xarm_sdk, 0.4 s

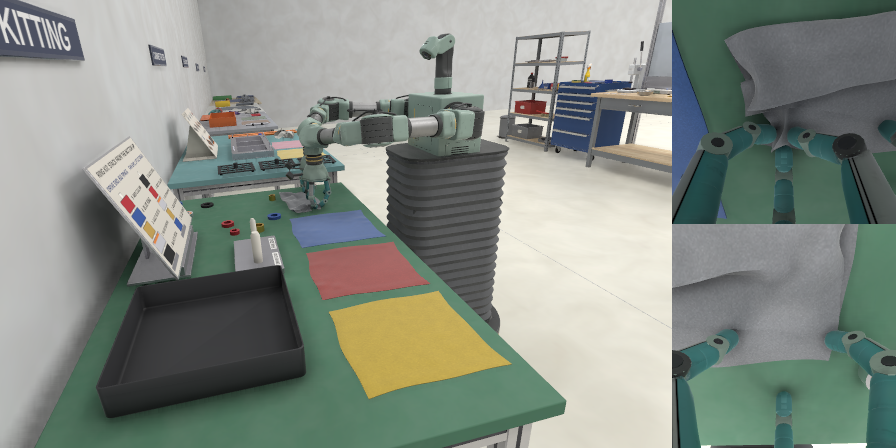R 532 -70 15, 1 0 -100, -51 -86 0, 88, tips 0 -57 146, 46 26 146, -40 23 147. L 548 80 14, 1 0 -100, 49 -87 0, 13, tips 0 13 145, 15 -9 145, -12 -7 146. Base. Camera 799 1457 481, -21 -91 -37, -97 24 -5
right.set_servo_cartesian([532.0, -69.6, 15.4, -180.0, -0.4, -30.7])
right.set_gripper_position(524)
right.move_thumb(0.0, -56.9, 146.0)
right.move_index(46.0, 25.9, 146.2)
right.move_middle(-39.7, 22.8, 146.6)
left.set_servo_cartesian([548.1, 79.9, 13.8, -179.9, -0.4, 29.1])
left.set_gripper_position(77)
left.move_thumb(0.0, 12.7, 144.8)
left.move_index(15.0, -8.5, 144.9)
left.move_middle(-11.6, -6.7, 145.6)
base.move(0.0, 0.0, 0.0)

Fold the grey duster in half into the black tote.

right.set_servo_cartesian([532.3, -69.8, 21.4, -180.0, -0.3, -30.8])
right.set_gripper_position(567)
right.move_thumb(0.0, -55.2, 146.3)
right.move_index(48.7, 27.9, 146.3)
right.move_middle(-46.3, 26.6, 146.4)
left.set_servo_cartesian([548.5, 80.0, 12.7, -179.9, -0.4, 29.1])
left.set_gripper_position(96)
left.move_thumb(0.0, 14.6, 146.8)
left.move_index(16.8, -9.6, 145.7)
left.move_middle(-11.9, -6.8, 145.7)
base.move(-0.1, -0.2, 0.0)
